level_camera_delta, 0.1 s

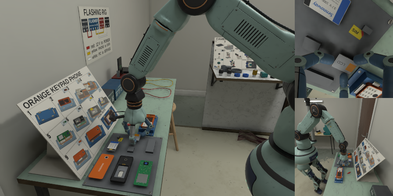R -52 488 670, 0 100 0, 17 0 99, 42, tips 0 -29 133, 25 14 132, -25 14 132. Base. Camera 496, 0 41 91, 100 1 0

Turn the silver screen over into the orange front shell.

R499501500500500500501t500500500i500500500m499501500 B500500500
